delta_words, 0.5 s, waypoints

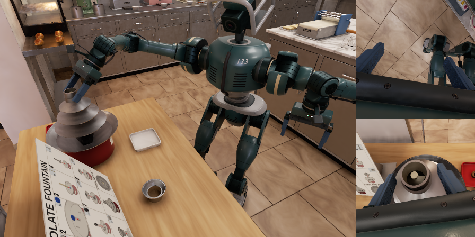R -387 383 696, -57 65 -51, -67 0 74, 76. L 416 517 592, 0 100 0, -83 0 56, 110. Base. Camera 668, -1 58 81, 100 2 0

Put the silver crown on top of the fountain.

R right 14 up 12 away 10 open 1 L right 0 tipaway 0 B500500500
